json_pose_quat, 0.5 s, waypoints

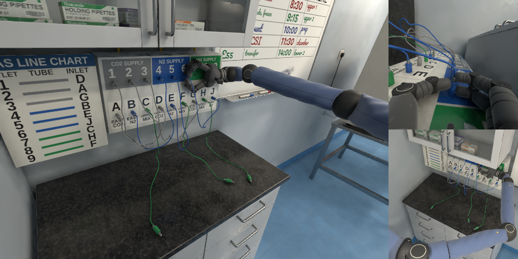R 1015 -286 430, 24 97 1, -8 1 100, 7, tips 0 -16 158, 15 12 159, -15 14 160. Base. Camera 367 320 644, 60 -64 -47, -70 -71 7
{"arm": {"position": [1.015, -0.286, 0.430], "rotation": [0.116, 0.057, 0.701, 0.701], "gripper": 0.007, "thumb": [0.000, -0.016, 0.158], "index": [0.015, 0.012, 0.159], "middle": [-0.015, 0.014, 0.160]}, "base": [0.000, 0.000, 0.000]}

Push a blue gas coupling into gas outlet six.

{"arm": {"position": [1.011, -0.295, 0.429], "rotation": [0.116, 0.056, 0.701, 0.701], "gripper": 0.025, "thumb": [0.000, -0.024, 0.159], "index": [0.015, 0.022, 0.160], "middle": [-0.015, 0.024, 0.160]}}
